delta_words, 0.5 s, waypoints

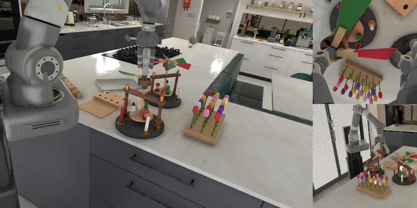R -11 306 1014, 5 100 -8, -3 8 100, 120, tips 0 -75 176, 30 99 175, 0 69 178, -30 99 175. Base. Camera 569, 6 43 90, 99 -14 0

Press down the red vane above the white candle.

R left 1 up 19 away 8 tipaway 0 open 11t500497500i500522485m500507500r500521486 B500500501
